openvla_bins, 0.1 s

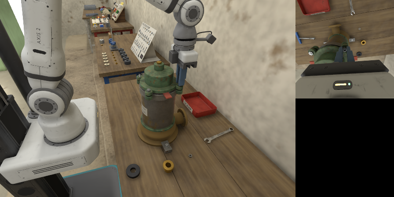R 119 -65 580, 2 81 58, 24 56 -79, 12. Base. Camera 582, -2 -82 -58

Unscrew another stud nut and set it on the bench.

128 128 128 127 91 101 0 128 128 128
